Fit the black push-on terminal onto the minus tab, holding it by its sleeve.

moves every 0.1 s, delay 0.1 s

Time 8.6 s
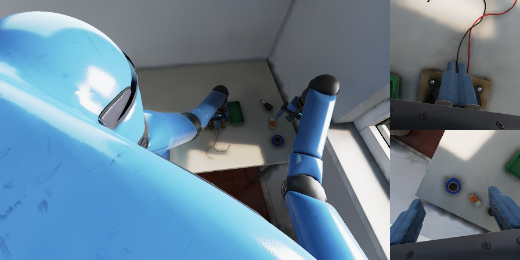C563 R600666343500600500425500566094e574625270 L534726370503596471401500488002e497636325

L500500500
R499500501 L500499498
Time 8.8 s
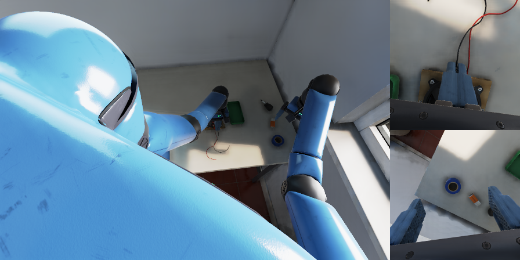C563 R600666342500600500425500566094e574625269 L534726369503596473401500488002e496638322

hold
R500499499
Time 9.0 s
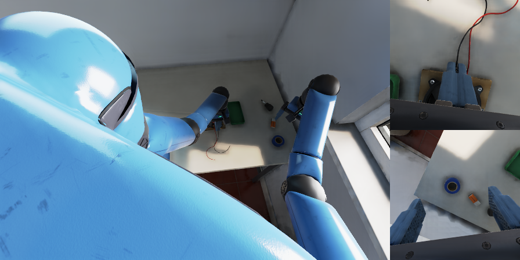C563 R600666342500600500425500566094e574625268 L535726367503597474401500488002e495639319

R500499498 L500499497
hold
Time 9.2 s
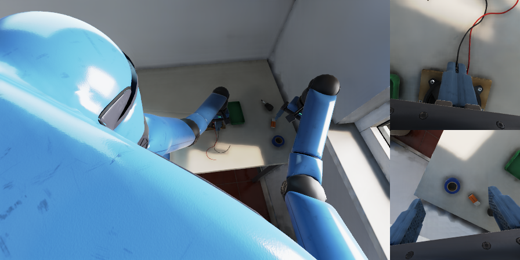C563 R600666342500600500425500566094e574625268 L535726368503597475401500488002e495639319

hold
R500500499 L500499498
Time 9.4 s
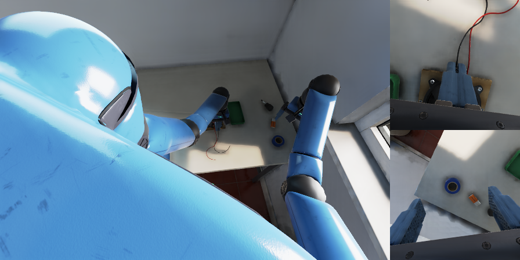C563 R600666342500600500425500566094e574625268 L535726368503597475401500488002e495639318

R500500499 L499499499499500500510
L500499499499500500506
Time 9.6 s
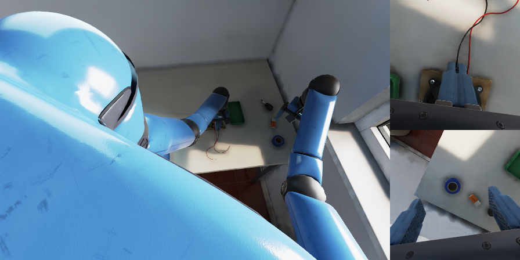C563 R600666342500600500425500566094e574625268 L535726368503597475401500488002e495639318

L500499499
hold
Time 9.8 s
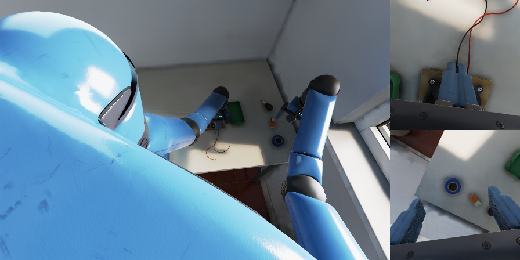C563 R600666342500600500425500566094e574625268 L534726368503597474401500488002e495639319

hold
hold
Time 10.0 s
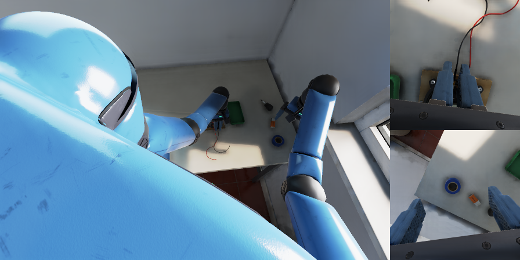C563 R600666342500600500425500566094e574625268 L534726368503597474401500488007e495638319

hold
L500494500
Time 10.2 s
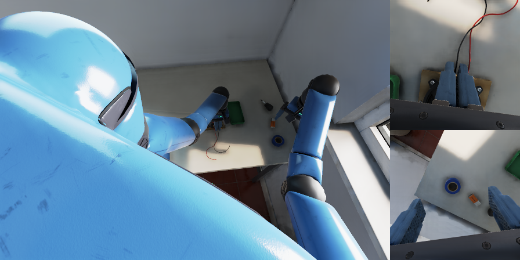C563 R600666342500600500425500566094e574625268 L534726368503597474401500488007e496639319

L500487500501500500517
L500480496504500500500
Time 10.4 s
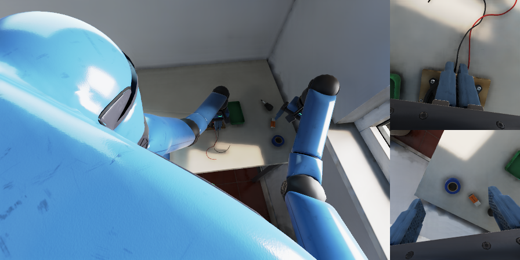C563 R600666342500600500425500566094e574625268 L535724368503597474401500488007e495639319

L501474491508500501533
L501472487510500501500
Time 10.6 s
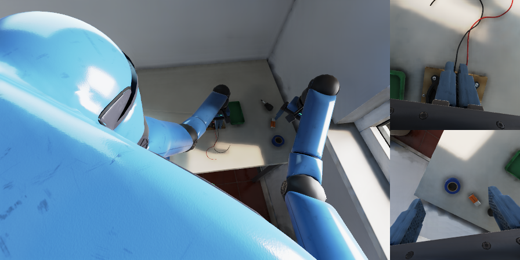C563 R600666342500600500425500566094e574625268 L535720367503598478401500488007e493641315

L501473484510500501500
R500499499 L501480486508500501500
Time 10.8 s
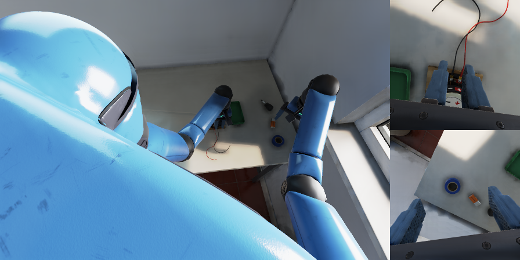C563 R600666342500600500425500566094e574625268 L535713364502599486401501488031e491645308

L501487491505500501500
L500494496502500501500
